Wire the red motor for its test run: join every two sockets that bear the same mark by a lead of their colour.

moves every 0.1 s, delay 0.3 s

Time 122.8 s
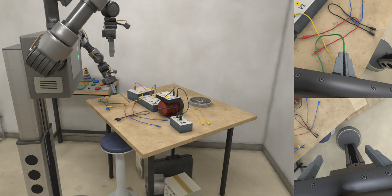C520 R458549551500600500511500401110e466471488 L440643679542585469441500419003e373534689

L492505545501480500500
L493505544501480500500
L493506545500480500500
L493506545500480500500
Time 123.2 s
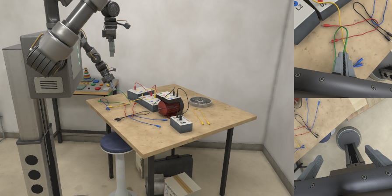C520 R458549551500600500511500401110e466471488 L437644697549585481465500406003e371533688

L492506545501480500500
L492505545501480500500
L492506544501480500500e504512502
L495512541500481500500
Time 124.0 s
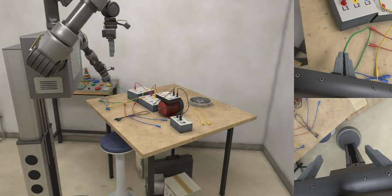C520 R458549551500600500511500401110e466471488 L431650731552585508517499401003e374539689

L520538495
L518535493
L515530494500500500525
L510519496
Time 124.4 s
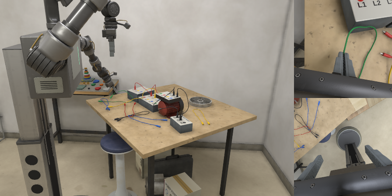C520 R458549551500600500511500401110e466471488 L437663735551585514527500404003e387550690

hold
hold
L499497500
L499487500
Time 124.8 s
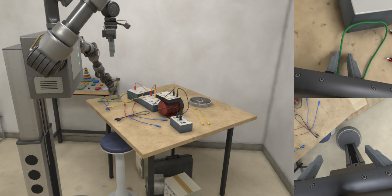C520 R458549551500600500511500401110e466471488 L443673734551585514527500404028e396562688

L499476500
L500471500
L500474499
L500483499
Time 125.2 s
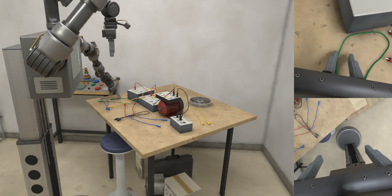C520 R458549551500600500511500401110e466471488 L443671734550585514527500404028e396561689

hold
hold
hold
hold
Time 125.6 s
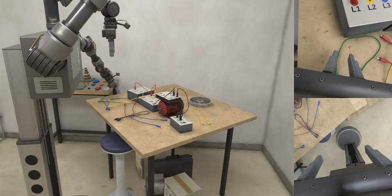C520 R458549551500600500511500401110e466471488 L442662734551585514527500404028e389551690

hold
L499499500
hold
hold
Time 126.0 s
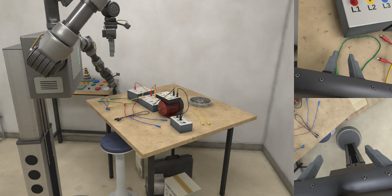C520 R458549551500600500511500401110e466471488 L443662734550585514527500404028e389551690

hold
L496501490500501505500
L493501479500502511500
L490501468499503516500
L488501464498504518500
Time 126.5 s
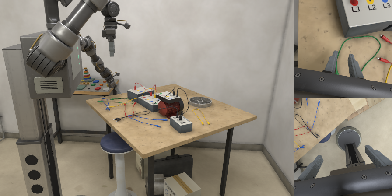C520 R458549551500600500511500401110e466471488 L442662734550585514527500404028e389551690

L487501462498505519500
L487501461498505519500
L486501460497505519500
L486501460497505519500
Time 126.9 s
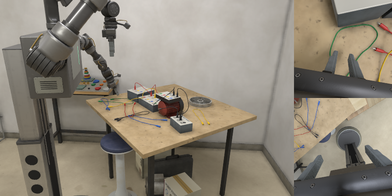C520 R458549551500600500511500401110e466471488 L439663724535593511523503403028e386547690

L486501459497505519500
L487501458496505519500
L486501458496505519500
L487500460496505518500
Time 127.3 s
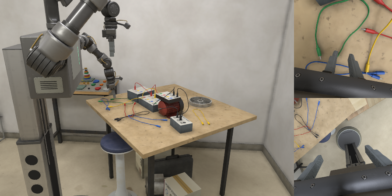C520 R458549551500600500511500401110e466471488 L434663708511599506515505401028e387547691

L488500465496504516500
L491499473497503513500
L495499484
hold
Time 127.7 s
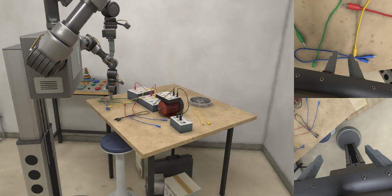C520 R458549551500600500511500401110e466471488 L428663693488599502507503400028e395550690

hold
hold
hold
L501503499499497505500
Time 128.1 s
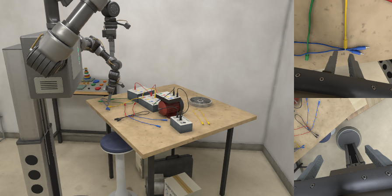C520 R458549551500600500511500401110e466471488 L426663685476597500504501400028e400552690

L502506499498494509500
L503508499497492512500
L503508500497491514500
L504508499498490515500
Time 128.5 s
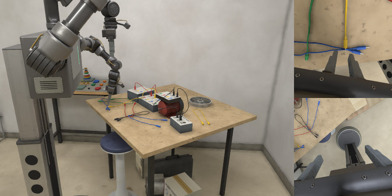C520 R458549551500600500511500401110e466471488 L426663685475597499505500400028e401552690

L504509498498490515500
L503512498498491513500
L502517498498493511500e538521479
L502518499499496506500e529517483
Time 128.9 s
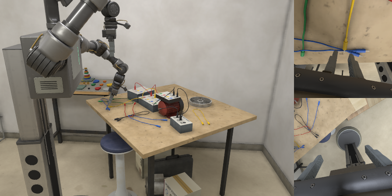C520 R458549551500600500511500401110e466471488 L427667685459591491517498402028e415559686

L502517500e519513489
L500510501
L499504500501500500500
hold
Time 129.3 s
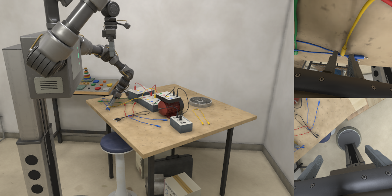C520 R458549551500600500511500401110e466471488 L428672684447583484527499404028e429568679

L500500500500500500472
L500500500
hold
hold
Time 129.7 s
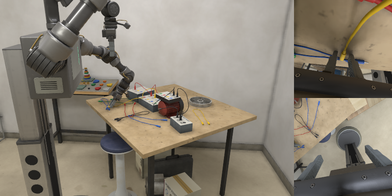C520 R458549551500600500511500401110e466471488 L428675685447583484528500404028e431570678

L500497500
L503482502502499498500
L507466505505499495500
L513456510509498490500
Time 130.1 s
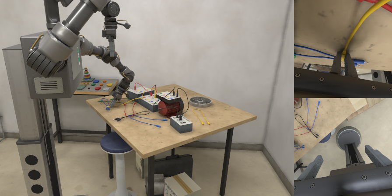C520 R458549551500600500511500401110e466471488 L428675685447583484528499404010e431570678

L518456513512498487500
L522461517513497485500
L525466518513497484500
L526471520513497484500
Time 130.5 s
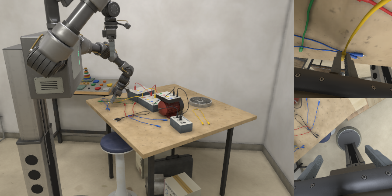C520 R458549551500600500511500401110e466471488 L431665687453587489529503404010e424560684

L528472520513497483500
L529474521512497483500
L529475522512497483500
L531475523512497482500
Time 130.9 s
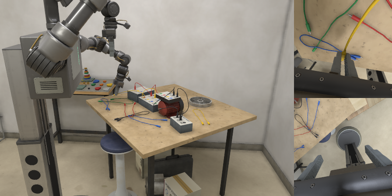C520 R458549551500600500511500401110e466471488 L440651694472596504534514407010e410550689

L532476523511497482500
L534477525511497482500
L534478525510497482500
L535478527510497481500
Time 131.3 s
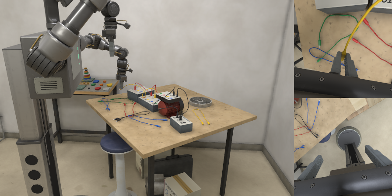C520 R458549551500600500511500401110e466471488 L451641702494598519542520412010e402546690

L536478527510497481500
L537478528510497480500
L538479528509498480500
L539481529508498480500
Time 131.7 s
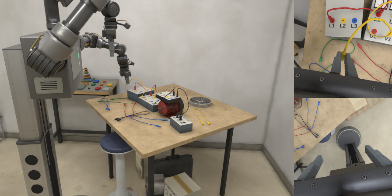C520 R458549551500600500511500401110e466471488 L465632712516593532551520416010e397544691

L540482529508498480500
L541484530508499480500
L541487529508499480500
L540494528507499479500e517507499
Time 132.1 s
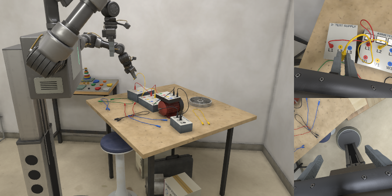C520 R458549551500600500511500401110e466471488 L479624724538581544559516421010e395544691

L535502524507500480500e521508498
L518517511506500482500e513513497
L498532495505501486500e506517498
L478542481503500491500
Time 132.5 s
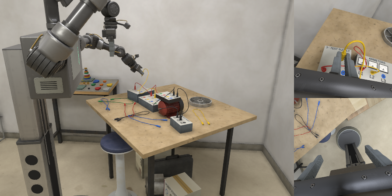C520 R458549551500600500511500401110e466471488 L495619735556564553564507423010e399546691

L469540473
L469535474
L476529480
L488518489
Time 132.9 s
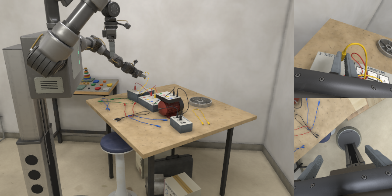C520 R458549551500600500511500401110e466471488 L497629736567549556564500424010e403552690

L496508495
L500501499
hold
hold
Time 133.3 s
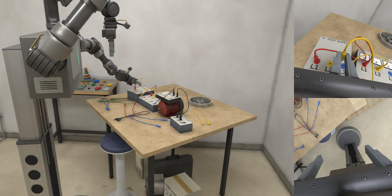C520 R458549551500600500511500401110e466471488 L487640728567548557565500424010e401555689

L495503507501500498500
L490507513503500497500
L488510517503501497500
L490509515503501497500
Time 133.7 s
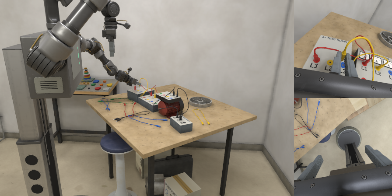C520 R458549551500600500511500401110e466471488 L487640728567548557564500424010e401555689

L493508510502500498500
L496508503
L499508500
L501509499
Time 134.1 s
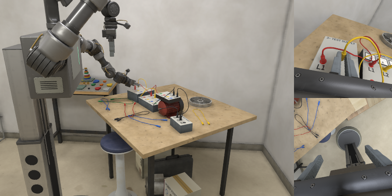C520 R458549551500600500511500401110e466471488 L484643733569543557564500423010e402558689

L501508500
L501507501
L501506501
L502506500
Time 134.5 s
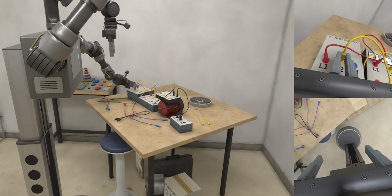C520 R458549551500600500511500401110e466471488 L483647734570542558564500423010e404561688

L501508500
L500511500
L500515499
L500518499
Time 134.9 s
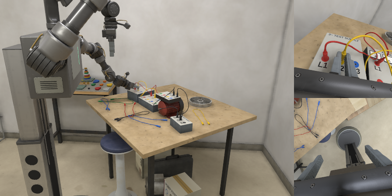C520 R458549551500600500511500401110e466471488 L483650735570542558564500423010e406564687

L500517499
hold
hold
hold
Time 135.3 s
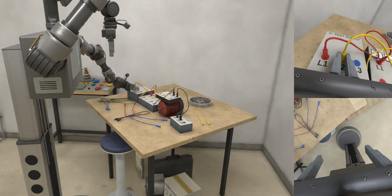C520 R457549551500600500511500401110e466471488 L483652735570540559565500424010e408567686

L500506499
L500500499498501503516
L500499499
hold
hold
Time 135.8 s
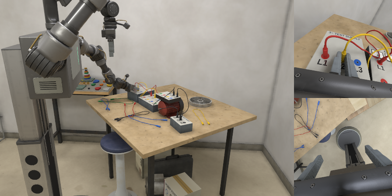C520 R457549550500600500511500401110e466471488 L483653735570540559565500424010e408568686

L499495497499500500500
L494485490498499500500
L489473481495499499500
L490465469490498498500
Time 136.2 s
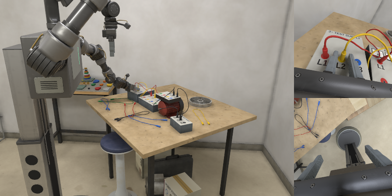C520 R458549551500600500511500401110e466471488 L483653735570542558564500423026e407566686

L496463460485496496503
L503467454482495496500
L508474455481495496500
L511482457480494497500
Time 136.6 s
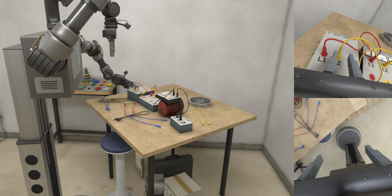C520 R458549552500600500511500401110e466471488 L480645728569545557565494425026e399558689

L512488459480493497500
L512490459480493497500
L512492459480492497500
L513493459480492498500
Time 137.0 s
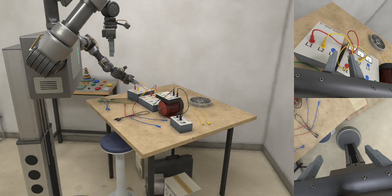C520 R458549551500600500510500401110e466471488 L482634711568554549570473434029e391549691

L514495459481492499500
L514497459481491499500
L514499459481490500500e525501500
L514500460481490500500e528501498
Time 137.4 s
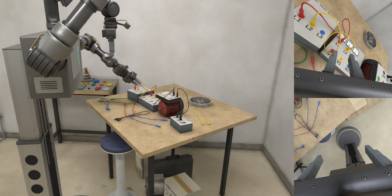C520 R458549551500600500511500401110e466471488 L487630695566564541574455451029e392548691

L514500460481490501500e531500497
L513502458481489501500
L514502458482489502500
L514504458482489502500
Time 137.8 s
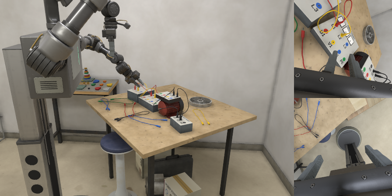C520 R458549551500600500511500401110e466471488 L493629680562572531578444473029e401548690

L515505459482488502500
L514506459482488503500
L515506458482487503500
L514507458483487504500e538502485
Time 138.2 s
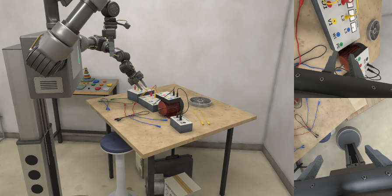C520 R458549551500600500511500401110e466471488 L498630664557579521581442499029e414550688

L515509457484487504500
L515509458484487505500
L515511457484487505500
L515512457484487506500
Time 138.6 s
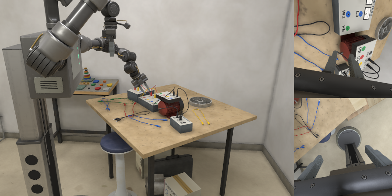C520 R458549551500600500511500401110e466471488 L504633647551585511581448526029e428552683

L515514456484487506500
L515516456485487507500
L516517455486487507500e530512475
L516521453486486507500
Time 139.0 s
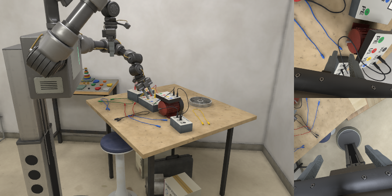C520 R458549551500600500511500401110e466471488 L510637631545590500577461550029e441555676

L516525453486486507500
L516532454487487508500
L515536458489488508500
L511537469492492505500
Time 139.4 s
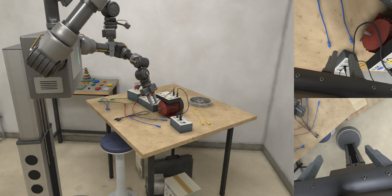C520 R458549551500600500511500401110e466471488 L516644614537592490569480569029e453560666

L506534481496495503500
L502522493498498501500
L501508498
hold
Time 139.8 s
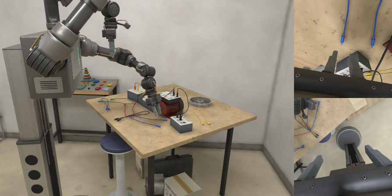C520 R458549551500600500511500401110e466471488 L522657597530593481558498581029e462571653

L500499500
hold
L500503501498500497500
L499508502495500492500e485508514
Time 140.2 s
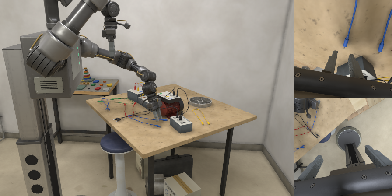C520 R458549551500600500511500401110e466471488 L523663596529593480557500582029e462575651

L498515504492500488500
L496520505490499486500
L497522506491499487500
L498522504
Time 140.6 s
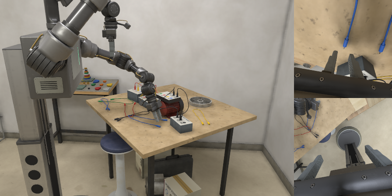C520 R458549551500600500511500401110e466471488 L523665596535591476557500582029e460576653

L500518501498500496500
hold
hold
hold
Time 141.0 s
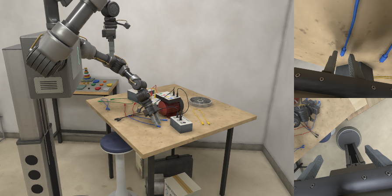C520 R458549552500600500511500401110e466471488 L522673598547582468556500583029e450584658

L499500500500500500471
hold
hold
hold
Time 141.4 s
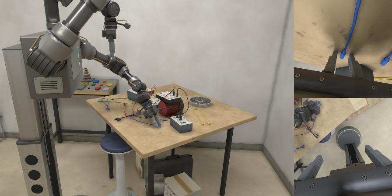C520 R458549551500600500511500401110e466471488 L522675598548582468556500583029e449586657

L500500500
hold
L500490500499500499500
L499472500498501497500
L495454503497502495500e489477524
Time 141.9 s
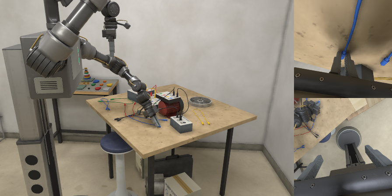C520 R458549551500600500511500401110e466471488 L522675597548582468556500583010e449586657

L489444508496503493500e480472532
L480445514495503491500e469472537
L472450521495504490500
L465458528497503490500
